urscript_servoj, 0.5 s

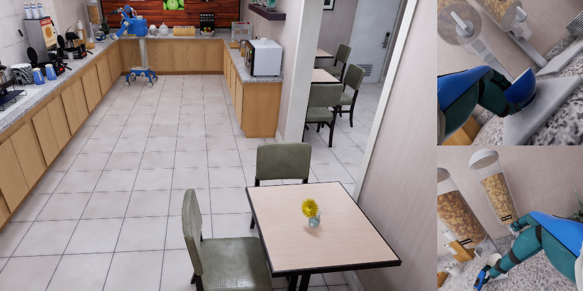R joints 37 65 19 114 -92 79 -104, 525 -261 1342, 22 86 -47, 97 -25 1, 96, tips 15 -12 123, 21 106 124, 4 106 125. L joints 35 36 -54 100 -30 -50 82, 672 67 923, 69 -10 -71, -71 10 -70, 27, tips 15 -24 125, 21 -66 125, 5 -66 125. Torso joints 635. Base. Camera -2046 6166 2000, 5 -87 -49, -100 -7 1
servoj([0.6466, 1.1401, 0.3263, 1.9834, -1.5982, 1.3749, -1.8149]) # right
rq_move(0) # right
set_thumb([0.015, -0.012, 0.123]) # right
set_index([0.021, 0.106, 0.124]) # right
set_middle([0.004, 0.106, 0.125]) # right
servoj([0.6054, 0.6230, -0.9338, 1.7438, -0.5215, -0.8807, 1.4325]) # left
rq_move(183) # left
set_thumb([0.015, -0.024, 0.125]) # left
set_index([0.021, -0.066, 0.125]) # left
set_middle([0.005, -0.066, 0.125]) # left
set_torso([0.635])
set_base([0.000, 0.000, 0.0000])

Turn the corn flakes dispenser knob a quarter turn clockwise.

servoj([0.6468, 1.1405, 0.3270, 1.9843, -1.5979, 1.3753, -1.8141]) # right
servoj([0.6043, 0.6523, -0.9182, 1.8233, -0.4735, -0.9225, 1.3944]) # left
rq_move(172) # left
set_thumb([0.015, -0.023, 0.124]) # left
set_index([0.021, -0.070, 0.125]) # left
set_middle([0.005, -0.069, 0.125]) # left
